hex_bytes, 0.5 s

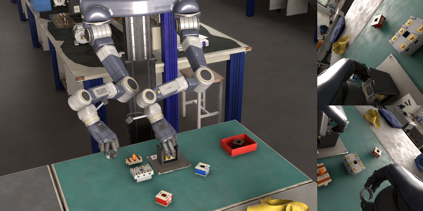R -220 875 1374, 0 100 0, 79 0 -61, 23, tips 16 28 124, 24 66 125, 6 65 124, -10 43 56, -22 41 51. L 6 928 1456, 24 97 9, -39 1 92, 36, tips 14 -20 124, 23 -71 125, 6 -71 125, -10 -43 56, -22 -42 51. Base. Camera 975, -2 44 90, 100 3 0

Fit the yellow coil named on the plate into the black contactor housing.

8077FA7FA800800800ECA80080080080080080080080080080080080080080080083C80C8EA807817800C828128007F9800800800800800800800800800800800800800800800
